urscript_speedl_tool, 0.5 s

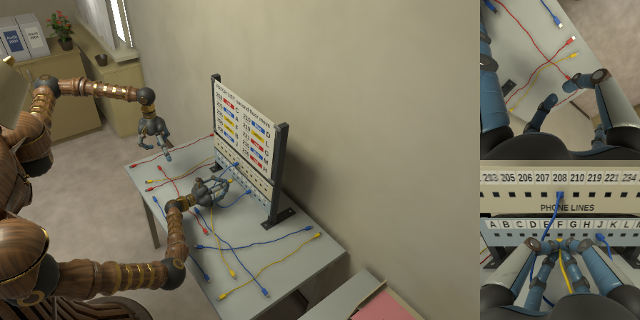R -54 1164 1166, 82 0 57, 41 71 -58, 2, tips 0 -11 177, 11 0 178, 0 10 178, -12 0 177. L -403 1032 1291, 0 100 0, -79 0 -61, 20, tips 0 20 162, 146 0 157, 0 -20 163, -146 0 158. Base. Camera 2049, 1 65 76, 100 -2 0

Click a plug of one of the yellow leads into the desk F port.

speedl(in_tool([-0.002, 0.004, 0.033, -0.05, 0.04, -0.05]), a=5) # right
rq_move(255) # right
set_thumb([0.000, 0.000, 0.000]) # right
set_index([0.000, 0.000, 0.000]) # right
set_middle([0.000, 0.000, 0.000]) # right
set_ring([0.000, 0.000, 0.000]) # right
speedl(in_tool([0.000, 0.000, 0.000, 0.00, 0.00, 0.00]), a=5) # left
rq_move(229) # left
set_thumb([0.000, 0.000, 0.000]) # left
set_index([0.000, 0.000, 0.000]) # left
set_middle([0.000, 0.000, 0.000]) # left
set_ring([0.000, 0.000, 0.000]) # left
set_base([0.000, 0.000, 0.000])
